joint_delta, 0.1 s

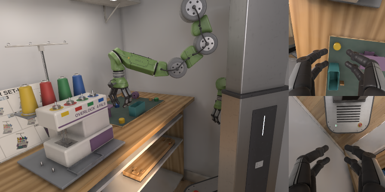R joints -28 -56 60 59 21 -75 -41, 229 -118 687, 0 0 -100, 0 100 0, 40, tips 18 -28 146, 18 28 147, -18 28 147, -18 -28 147. L joints 65 -21 60 70 53 -139 -148, 241 543 919, 1 2 -100, 72 69 2, 46, tips 18 31 146, 18 -31 147, -18 -31 147, -18 31 146. Torso joints 779. Base. Camera -742 719 1236, 92 -29 -27, -32 -94 -7

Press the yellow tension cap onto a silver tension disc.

R500500500500500500500501i500500500m500500500r500500500 L485514449503474542441499t500500500i500499500m500500500r500500500 B500500500
